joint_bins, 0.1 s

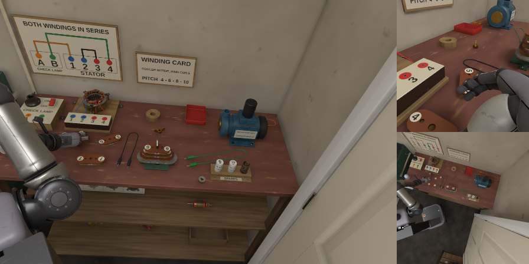R joints 133 -10 -3 120 88 46 44, 469 -292 70, 65 -32 -69, -43 -90 0, 59, tips 12 4 104, 20 75 105, 5 75 105, -8 34 55. Torso joints 765. Base. Camera -386 -175 921, 53 -47 -71, -58 -81 12

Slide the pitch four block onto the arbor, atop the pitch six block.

126 129 129 125 131 129 126 188 128 128 128 128 128 128 128 128 128 128 128 128 128 128 128 128
